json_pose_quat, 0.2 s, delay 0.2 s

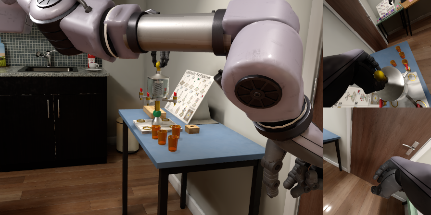R 468 -707 236, 3 26 -96, 100 2 4, 19, tips 14 30 125, 22 64 125, 5 63 125, -11 40 66, -27 38 60. L 630 401 330, 0 1 -100, -40 92 0, 31, tips 16 -22 124, 22 -68 126, 5 -68 125, -12 -42 56, -28 -39 51. Base. Camera 160 -1033 440, 32 92 -21, 95 -32 3
{"right": {"position": [0.468, -0.707, 0.236], "rotation": [0.081, -0.692, -0.709, -0.108], "gripper": 0.019, "thumb": [0.014, 0.030, 0.125], "index": [0.022, 0.064, 0.125], "middle": [0.005, 0.063, 0.125], "ring": [-0.011, 0.040, 0.066], "little": [-0.027, 0.038, 0.060]}, "left": {"position": [0.630, 0.401, 0.330], "rotation": [0.002, -0.205, 0.979, 0.002], "gripper": 0.031, "thumb": [0.016, -0.022, 0.124], "index": [0.022, -0.068, 0.126], "middle": [0.005, -0.068, 0.125], "ring": [-0.012, -0.042, 0.056], "little": [-0.028, -0.039, 0.051]}, "base": [0.000, 0.000, 0.000]}

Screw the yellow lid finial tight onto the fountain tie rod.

{"right": {"position": [0.467, -0.707, 0.236]}, "left": {"position": [0.630, 0.400, 0.329], "rotation": [-0.003, -0.569, 0.822, 0.002], "gripper": 0.038, "thumb": [0.015, -0.020, 0.124], "index": [0.023, -0.074, 0.125], "middle": [0.005, -0.073, 0.125], "ring": [-0.011, -0.040, 0.065], "little": [-0.027, -0.038, 0.059]}}
